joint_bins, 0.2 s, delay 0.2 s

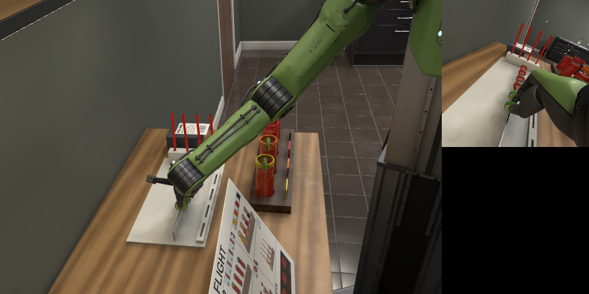R joints 9 34 55 -95 147, 301 -566 907, 4 -25 -97, -92 -39 6, 0, tips 15 38 124, 16 56 125, 6 44 72, -10 41 64. Torso joints 933. Base. Camera 942 28 1644, -69 -48 -55, -54 84 -6

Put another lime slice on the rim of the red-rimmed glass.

125 130 143 129 110 0 128 128 128 128 128 128 128 128 127 128 128 127 128 128 128 128
